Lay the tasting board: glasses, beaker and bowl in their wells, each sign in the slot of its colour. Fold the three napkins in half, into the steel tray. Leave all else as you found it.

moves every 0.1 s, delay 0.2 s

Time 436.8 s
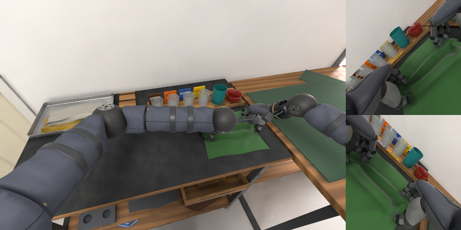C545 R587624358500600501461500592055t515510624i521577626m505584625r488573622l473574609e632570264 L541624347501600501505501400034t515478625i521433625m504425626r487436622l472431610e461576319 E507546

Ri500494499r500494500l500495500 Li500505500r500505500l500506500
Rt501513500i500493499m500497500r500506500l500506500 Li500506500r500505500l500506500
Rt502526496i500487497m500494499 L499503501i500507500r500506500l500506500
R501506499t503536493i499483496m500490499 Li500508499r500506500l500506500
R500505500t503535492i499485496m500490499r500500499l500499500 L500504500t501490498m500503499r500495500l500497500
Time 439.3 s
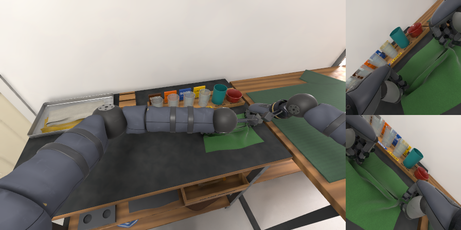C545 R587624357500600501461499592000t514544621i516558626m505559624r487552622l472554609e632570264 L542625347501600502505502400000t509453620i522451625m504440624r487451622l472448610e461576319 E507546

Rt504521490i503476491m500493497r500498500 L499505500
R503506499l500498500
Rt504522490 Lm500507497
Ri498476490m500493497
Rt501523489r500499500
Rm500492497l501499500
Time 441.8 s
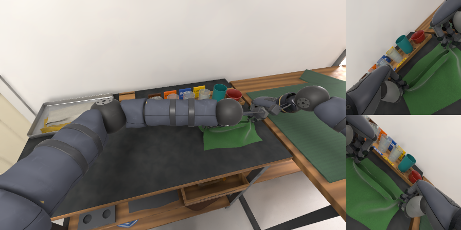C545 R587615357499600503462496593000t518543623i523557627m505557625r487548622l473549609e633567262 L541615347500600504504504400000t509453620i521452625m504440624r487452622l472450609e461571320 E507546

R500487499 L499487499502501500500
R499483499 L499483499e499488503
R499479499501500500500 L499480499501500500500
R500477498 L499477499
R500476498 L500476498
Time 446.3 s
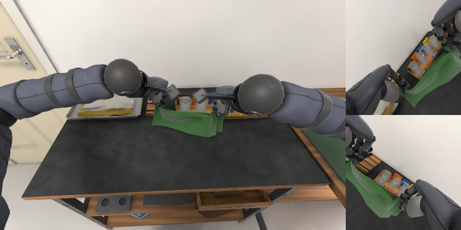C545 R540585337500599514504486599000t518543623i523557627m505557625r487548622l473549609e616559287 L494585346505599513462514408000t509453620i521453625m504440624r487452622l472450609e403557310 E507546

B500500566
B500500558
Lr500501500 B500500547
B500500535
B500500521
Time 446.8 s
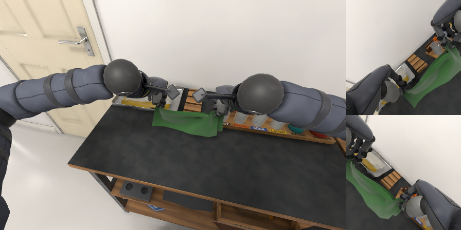C545 R540585337501599514504486599000t518543623i523557627m505557625r487548622l473549609e616559287 L494586346505599513462514408000t509453620i521453625m504440624r487452622l472450609e403557310 E507546

R502500499 L502499500
hold
L502500500
hold
hold
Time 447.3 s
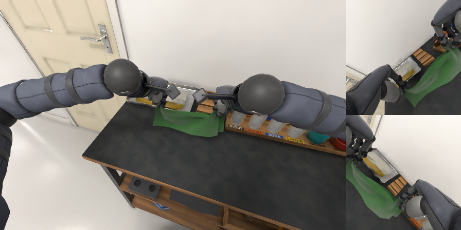C545 R540585337501599514504486599000t518543623i523557627m505556625r487548622l473549609e616559287 L494585346505599513462514408000t509453620i521453625m504440624r487452622l472450609e403557310 E507546

hold
hold
hold
R496500502 L495500502
R490501504501501500500 L490500506501501499500
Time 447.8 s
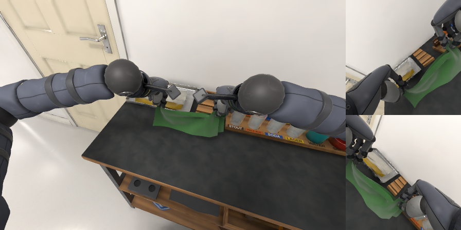C545 R540585337500599514504486599000t518543623i523557627m505556625r487548622l473549609e616559287 L494586346505599513462514408000t509453620i521453625m504440624r487452622l472450609e403557310 E507546

R484501507502502500500 L484501510502502499500
R479501510502502500500 L479502512503502499500
R475501512503501499500 L474501515503501498500
R472502514504502499500 L472501516503502498500
R470502514504502500500 L471502517503502499500
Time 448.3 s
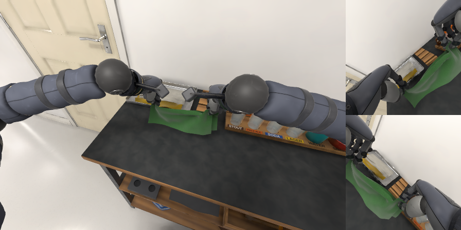C545 R534586340501599516506484598000t518543623i523557627m505556625r487548622l473549609e610560292 L488586350506599515461517410000t509453620i521453625m504440624r487452622l472450609e397558305 E507546

R470502514504502500500e470498517 L470502518504502499500
R470502514504502500500 L471502517504502498500
R470501514504502500500 L471502517503502498500
R470502513504502500500 L471502517503502498500e484496480
R471502513504502500500 L471502517504502498500
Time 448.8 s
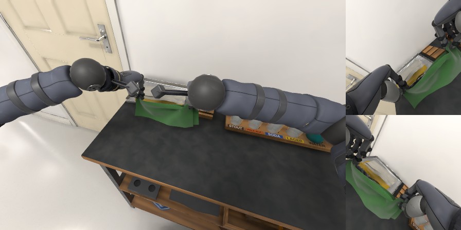C545 R518587348502597523509477597000t518543623i523557627m505556625r487548622l473549609e594560302 L473587360510597521458523412000t509453620i521453625m504440624r487452622l472450609e385559294 E507546

R474502512504502500500 L474501516
R477502511503501500500 L478502513503501499500
R483501508503501500500 L484501510
R489501505 L488501507501501499500
R495500503
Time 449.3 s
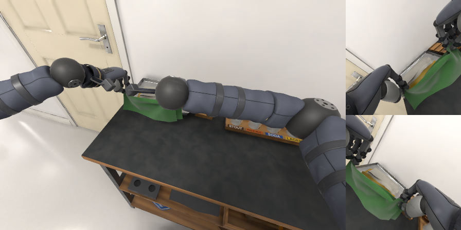C545 R504588355504596529513471595000t518543622i523557627m505557625r487548622l473549609e579561307 L459588369513596526456530415000t509453620i521453625m504440624r487452622l472450609e379558285 E507546

L499500501501500500500
hold
hold
hold
hold
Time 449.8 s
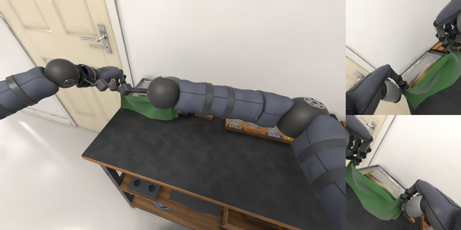C545 R500588357504595531513469594000t518543622i523557627m505557625r487548622l473549609e575561308 L455588371514595528455531416000t509453620i521453625m504440624r487452622l472450609e378558284 E507546

hold
hold
hold
hold
hold
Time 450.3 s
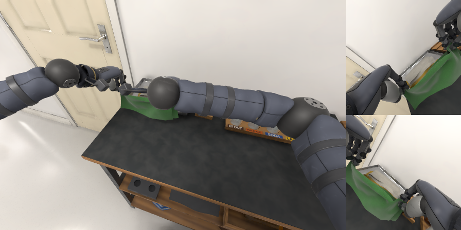C545 R501588357504595531513469594000t518543622i523557627m505557625r487548622l473549609e575561308 L455588371514595528456531416000t509453620i521453625m504440624r487452622l472450609e378558284 E507546

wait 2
R502499505501500499500 L501498505
R503497511502500499500 L503496511501500499500
R505495519503500500500t501525488e504493500 L506495518502500498500
R507493525504500500500 L507494525503500498500
R510492530504500499500 L509492531505500498500
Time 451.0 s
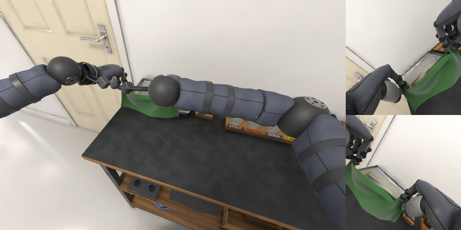C545 R501587360505595532513467594000t518543622i523557627m505557625r487548622l473549609e575560308 L456587374515595529456532416000t509453620i521453625m504440624r487452622l472450609e379558285 E507546

R511493534505500499500i496475489 L510493534505500498500
R511496536505500500500 L510496536505500498500
R511498536505500500500e501498500 L510498536505500498500e519502521
R511501536505500500500e500499500 L510501536504500498500
R511501536505500500500e497499501 L511501536504499498500
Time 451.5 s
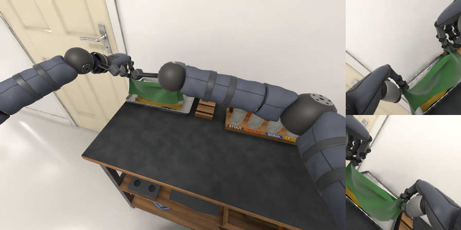C545 R507584378506592540513460591000t519543623i523557628m505557625r487548622l473549609e577558308 L461584392519591536457540419000t509453620i521453625m504440624r487452622l472450609e387561296 E507546

R511503536504500499500 L511503536504499498500
R511503536504500499500 L511503537504500498500
R510505536504500500500 L510504537504500498500
R510506536504500500500 L510506536
R510507535503500500500e485501502 L511507535502500499500
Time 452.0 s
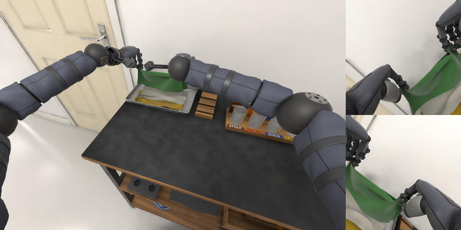C545 R513585398507588546512453587000t519543622i524557628m505557625r487548622l473549609e575558308 L468585412522588541459547422000t509453620i521453625m504440624r487452622l472450609e400562307 E507546

R510507535502500500500e482501501 L511507535503500499500
R509507532502500500500e480500501 L509507533
R508507527502500500500 L508506528502499500500
R506504521 L506503521l500501500
R504503514 L504502514
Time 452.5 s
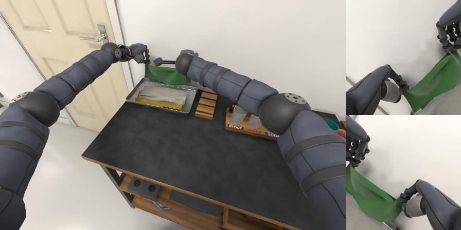C545 R519589417507586550512450586000t519543622i524557628m505557625r487548622l473549609e566559309 L473589431524586544459550424000t509453620i521453625m504440624r487452622l472450609e420564317 E507546

R501501506501500500500 L502501507
hold
hold
hold
R500500500
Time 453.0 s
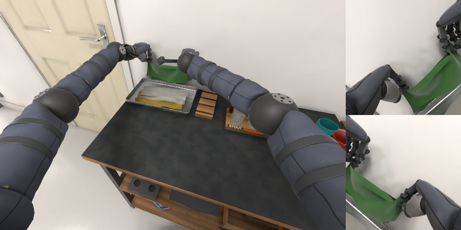C545 R520590422507586551512449585000t519543622i524557628m505557625r487548622l473549609e559559309 L475590436524586545460551424000t509453620i521453625m504440624r487452622l472451609e431564321 E507546

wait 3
L500500500
hold
R500500500 L500501500500500499500
R500503499 L500503499
R500506498 L500506498
R500510497 L499509497
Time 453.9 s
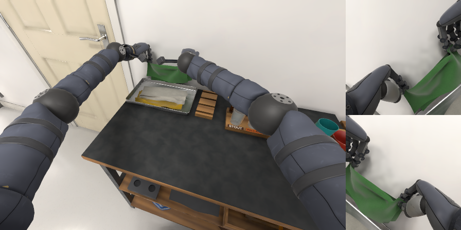C545 R520590422507586551512448585000t519543622i524557628m505557625r487548622l473549609e559559309 L475591436524586545460551424000t509453620i521453625m504440624r487452622l472451609e431564321 E507546

R499513496 L499513496
R498515494499500500500 L498515494499500501500
R497514492498500500500 L498515492
R497513490498500501500 L497513489498500501500
R497513488497500501500 L496513488497500501500e485501495
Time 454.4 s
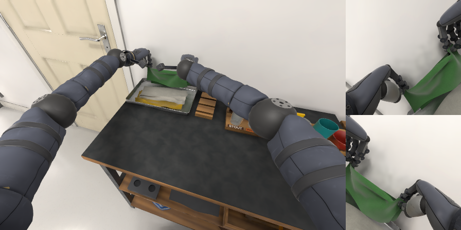C545 R519597420507586550512449585000t519543622i524557628m505557625r487548622l473549609e560563309 L474597434523586545460551424000t509453620i521453625m504440624r487452622l472451609e428567319 E507546

R497512488496500500500 L497511488497501502500
R496511487496500500500 L497510487496501502500
R496511487496500501500 L496511487496500502500
R496511487496500501500 L496511487497500501500
R496511487496500501500 L497511487497500501500
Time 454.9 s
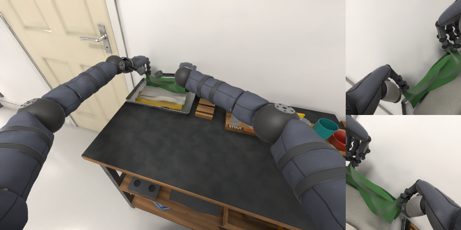C545 R517604413507589545512455588000t519543622i524557628m505557625r487548622l473549609e564566308 L472604427521589540458545421000t509453620i521453625m504440624r487453622l472451609e421569317 E507546

R496511487496500500500 L497511487496500502500
R496511487496500500500e505501499 L497511487496500502500
R497511487496500500500 L496511487496500502500
R497510488496500501500 L496510487497500502500
R496511488496500501500 L496510487497500502500
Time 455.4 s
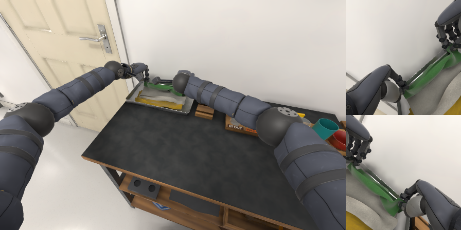C545 R515610406506592538513461591000t519543623i524557628m505557625r487548622l473549609e566568308 L470610420518592534457539418000t509453620i521453625m504440624r487453622l472451609e415570314 E507546

R496511487496500501500 L496511487496500502500
R496510487496500500500 L497511487496500501500
R496510487496500500500 L496510487496500502500
R496510487496500500500 L496509487496500502500e492497496
R496507488496500501500 L496507488497500502500
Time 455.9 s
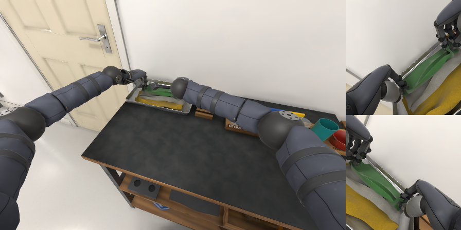C545 R513616399505595532513468594000t519543623i524557628m505557625r487548622l473549609e568571307 L468616413515595528456532416000t509453620i521453625m504440624r487453622l472451609e410571311 E507546

R498505489497500501500 L497505489497500501500
R498503492498500500500 L498503491
R499501495498500500500 L499501494499500501500
hold
hold
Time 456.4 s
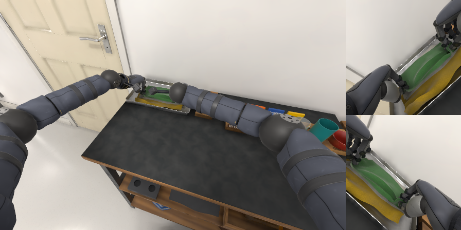C545 R511619393504596526514473595000t519543623i524557628m505557625r487548622l473549609e570573306 L466619407512596523455526415000t509453620i521453625m504440624r487453622l472451609e406570309 E507546

hold
Rt500523488i496476490r500501500l500501500 Lt509482492i498515493r500499500l500499500
Rt499511495i497486495m499498498r500506500l499505500 Lt508494498i499504498m500503499r500493500l500495500
R499500499t497494500i498501498m499505500r499517502l499512501 Lt507511503i500490500m500497500r499483502l499488500
Rt498485502i500509499m499509501r500516500l500517500 Lt506519504i500483501m500495501r500488500l500485500
R500500500t498484502i500512499m500508500r500512500 Lt508522505i500482502m500495501r501488500l500490500
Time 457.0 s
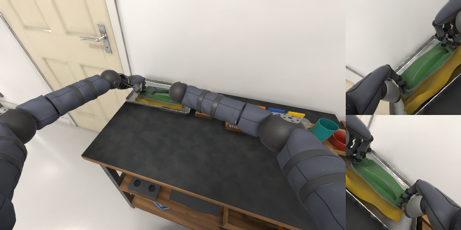C545 R511619393504597525514474596000t517543622i521558628m505557625r487549622l473551609e570573306 L466619407512597523455526415000t509452620i521452625m504440625r487451622l472449609e405570309 E507546

Rt499488502i500509499m500505500r501505498 Lt505516503i500487500r501495498l500493500
Rt500496501i500502499m500501500 Lt501505501i500496500l501496500
Ri500498499 Lt499500500
R500500499t500501500 Lt499498500i500501500r500499500
R500500498i500499500 L500500499
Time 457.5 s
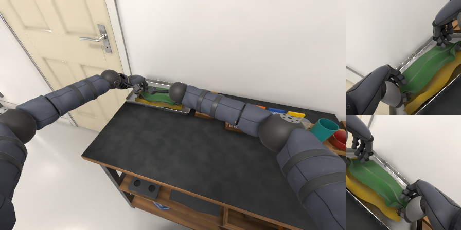C545 R511619393504597525514474596024t515527625i521567625m504566625r488566621l472567609e570573306 L466619407512597523455526415025t516474625i521433625m504434626r487435621l472434609e405570309 E507546

R500500498 L499500497
R499499497 L499499497
R499499497 L499498496
R499499497 L498498494
R500498497 L498499494
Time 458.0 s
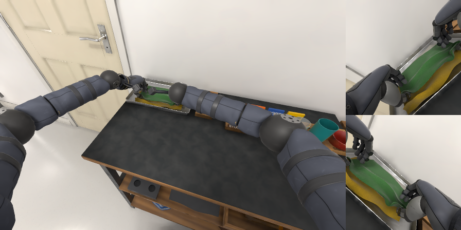C545 R511619392504597526514474596023t515528625i521565625m504565625r488566621l472568609e570573306 L466619406512597523455526415023t515472625i521434625m504434626r487434621l473433609e405570308 E507546

R499498497 L498499495
R499498497 L499498495
R500497498 L499496496
R500495499 L500495498
R500492499 L500492499
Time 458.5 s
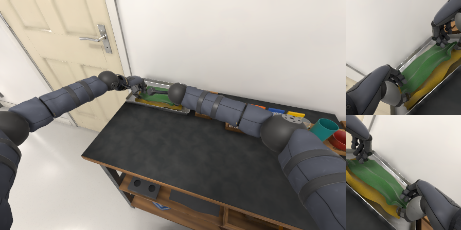C545 R510618390504597525514474596023t515528625i521565625m504565625r488566621l472568609e571573306 L465618403512597523455526415023t515472625i521434625m504434626r487434621l473433609e402570307 E507546

R500489499e502492502 L500489499
R500486499e504490501 L500486499
R500484498e502491502 L500484498
R500482498e503491501 L499482498
R499482498 L499482498
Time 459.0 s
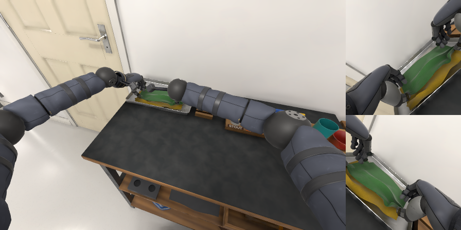C545 R510613390504597526514474596023t515528625i521565625m504565625r488566621l472568609e572570307 L465613403512597523455526415023t515472625i521434625m504434626r487434621l473433609e401568306 E507546

R499484498 L499484497
R499487497 L500488497
R500491498 L500491499
R500495499 L500494499
hold
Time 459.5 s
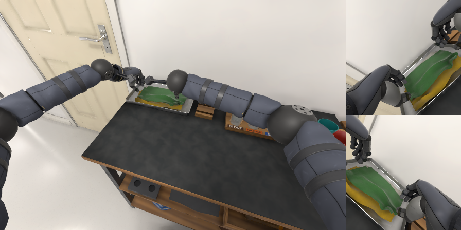C545 R510605389504597526514474596023t515528625i521565625m504565625r488566621l472568609e573566307 L464605401512597523455526415023t515472625i521434625m504434626r487434621l473433609e399565306 E507546

hold
hold
R500497497t500493500i500507500m500507500r500506500l500507500 L500498498t500506500i500494500m500494500r500494500l500493500
R501493494t500485500i500515500m500515500r500515500l501513500 L499495496t500514500i500486500m500486500r500486500l500486500
R502488490t500478500i500522500m500520500r500522500l499519500 L498490494500499500500t500522500i500478500m500479500r500478500l499478499
R503485487t500474500i500525500m500523500r500521501l500520498 L498488491500498500500t500526500i500475500m500475500r500481501l499477496
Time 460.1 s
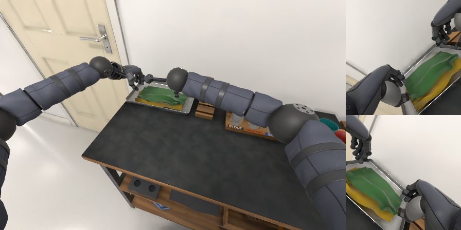C545 R510603388504597525514474596025t515527625i521566625m504567625r488567621l472569609e573565307 L464603401512597523455526415025t515473625i521433625m504433626r487433621l473431610e398564306 E507546

R505483484t500474499i500526499m500525501r500524500l500519495 L498486488500498500500t500526498i500474499m500474499r500475500l500478493
R506483481t500481498m500520500l501515494 L497485487500498500500t500519497i500482498m500480499l500485494
R509485479500499500500e518492497 L497485485500498500500t500511498
R511488477i500502499r500506500l499506497e520493496 L498487483500498500500r500494499e489492491
R514491477e519496495 L498489482499498500500i500497499
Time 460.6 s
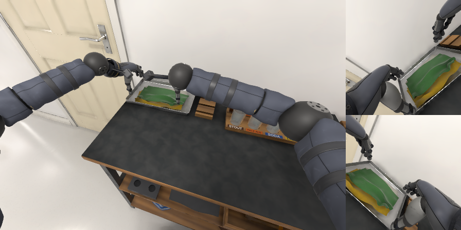C545 R512595380504597526514474596096t515491624i521604625m504602626r488601622l473598606e579563307 L463597396511597524457526413096t515508624i521396625m503398625r487399622l472398604e394562303 E507546

R514493477e519498494 L498490481499498500500
R514494477i500503499e520499493 L498492480500498500500
R515494477e519497493 L498493480500498500500
R515494477 L499493480500498500500
R515494478 L499493480500498500500
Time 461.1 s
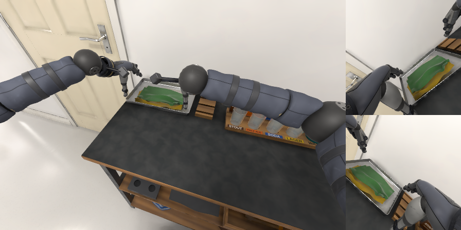C545 R519590368503596526513474596096t515488623i521602625m504606626r488607622l472604602e590561303 L461591386510597524461526412096t515513623i521396625m503393625r487393621l472397603e389559298 E507546

R514494478 L499494480499498500500
R514494477 L499494480499498500500
R515494477 L499493480500498500500
R515494477 L499493480500498500500
R515493477 L499493480500498500500
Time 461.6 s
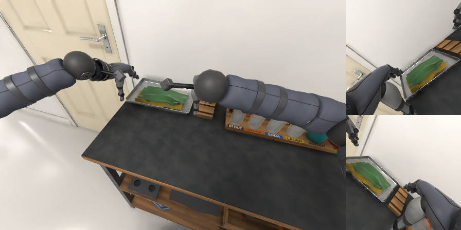C545 R526587355503596526513474596096t515488623i521605625m504606626r488607622l472604602e600560299 L460587375509597524464526410096t515512623i521395625m503393625r487393621l472397603e384557292 E507546

R514494477 L499494480500498500500
R514494477e518495489 L498494480500498500500
R514494477500499500500e518494488 L499493480499498500500
R515493477 L499493480499498500500
R515494478 L499494480
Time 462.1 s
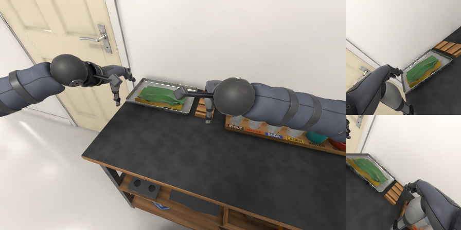C545 R534584343503596526513474596096t515488623i521605625m504606626r488607622l472604602e609559293 L460584364508596525468526409096t515512623i521395625m503393625r487393621l472397603e380556287 E507546

R513494480 L499494482500498500500
R511495482 L499495485
R508496487 L499496489500499500500
R506498491 L499497492
R503499496 L500499496
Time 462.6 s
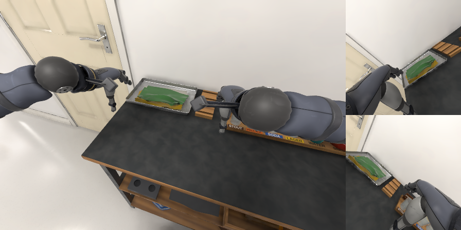C545 R542580331503596526512473596096t515488623i521605625m504606626r488607622l472604602e616557287 L459580354508597525471526408096t515512623i521395625m503393625r487393621l472397603e377554283 E507546

hold
hold
hold
hold
hold
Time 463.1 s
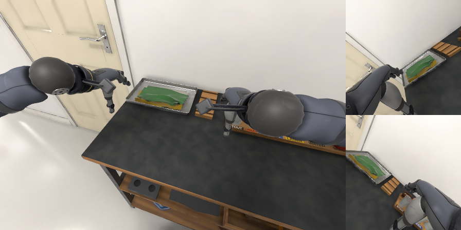C545 R543580329503596526512474596096t515488623i521605625m504606626r488607622l472604602e618557285 L459580352508597525472526408096t515512623i521395625m503393625r487393621l472397603e376554282 E507546

hold
hold
hold
hold
hold
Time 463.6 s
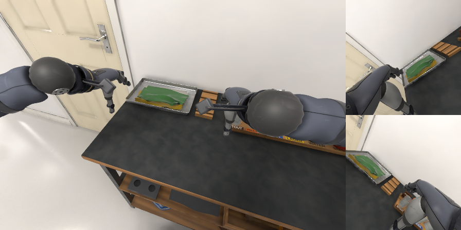C545 R543580329503596526512474596096t515488623i521605625m504606626r488607622l472604602e618556286 L459580352508597525472526408096t515512623i521395625m503393625r487393621l472397603e377554282 E507546

done
